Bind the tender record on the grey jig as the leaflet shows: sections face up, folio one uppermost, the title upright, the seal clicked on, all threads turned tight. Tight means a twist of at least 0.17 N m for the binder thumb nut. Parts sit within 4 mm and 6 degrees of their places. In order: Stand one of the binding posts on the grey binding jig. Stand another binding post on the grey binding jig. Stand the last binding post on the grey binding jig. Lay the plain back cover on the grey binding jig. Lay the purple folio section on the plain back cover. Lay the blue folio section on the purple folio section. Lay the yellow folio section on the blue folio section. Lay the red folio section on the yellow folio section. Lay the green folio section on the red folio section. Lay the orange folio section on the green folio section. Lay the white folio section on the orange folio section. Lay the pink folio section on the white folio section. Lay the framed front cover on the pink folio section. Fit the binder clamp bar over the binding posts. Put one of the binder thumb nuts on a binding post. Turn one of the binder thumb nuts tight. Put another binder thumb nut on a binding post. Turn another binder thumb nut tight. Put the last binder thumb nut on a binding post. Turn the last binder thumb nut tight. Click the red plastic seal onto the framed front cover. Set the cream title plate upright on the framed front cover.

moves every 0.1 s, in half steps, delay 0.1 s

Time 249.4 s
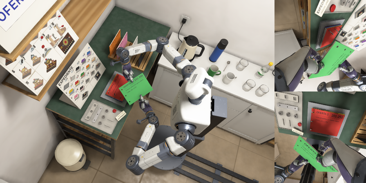C562 R521862458557538427476592530008t515535624i522559626m506558625r489543556l478542551e575833521 L540875433473464589517407468000t516459624i522445625m506447625r490460558l479460552e530860310

R480488527
R476486547504496507500e495478503 Lr499499499l500499499
R471484568509494513500r500500501e500462509 L498500501
R470486591516492521500t500499500m500501500r500499502l500500503e507458512 L494504510496496497500
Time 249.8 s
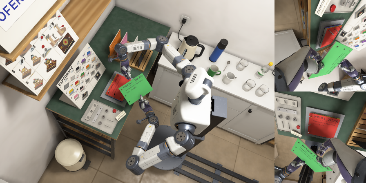C562 R516859468556543430471590532008t515535624i522559626m506558625r489543556l478542551e574828522 L540875433473464589517407468000t516460624i522445625m506447625r490459556l478459551e530860310

R471490609522488527500i501501499r500498506l500499504 L486508521494490494500t503461476r500498499
R472496620523486530500i501501500r500499504l501497504 L474516539489482488500
R469498624524484532500i501501500r501497504l501498504 L461526558483474482500
R469502624526484531500r501498503l501499504 L450530571480468477500
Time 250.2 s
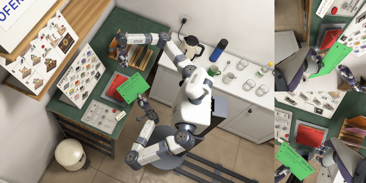C562 R510858490552562441452578541010t515535624i523559625m506559625r490541561l478539556e577823524 L535878439462472588514404476000t516460624i522445625m506447625r490457556l478458551e528861317

R470504625526484531500t500500501r500499503 L444534576479464475500
R473508622524486532500r500500502 L445534575478464476500
R472512620525486534500 L449532573478464476500
R472516620527484533500r500501501 L460530560482470480500
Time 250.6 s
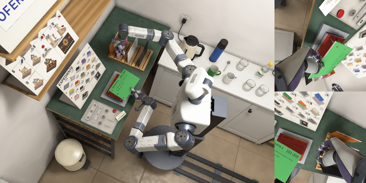C562 R503860518541582460432556546010t515534625i523559625m506559625r490539564l478539559e581821527 L522886455437495577500400493000t516460624i522445625m506447625r490457556l478458550e526862341

R473518622527484533500r500501501l500500501 L469530544487478484500
R473522622525486534500r500501501 L481526524492488490500t502461477i497522489
R472524620525486534500 L491516509
R475528616526486531500r500500501 L498508501
